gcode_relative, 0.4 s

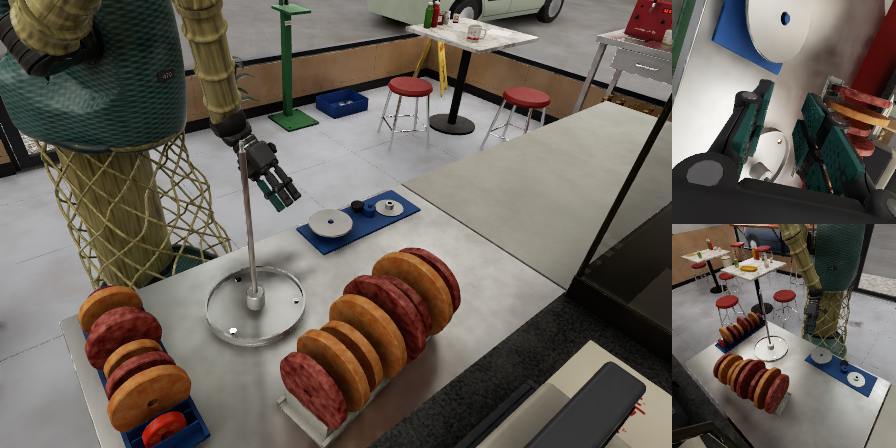R 621 -99 134, 72 -7 -69, 67 -21 71, 32. Camera 1089 -872 744, -31 73 -60, 90 42 5

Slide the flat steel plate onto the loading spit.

G91 G1 X-20.0 Y50.9 Z-29.2 A-5.3 B-14.6 C2.9 S31.7
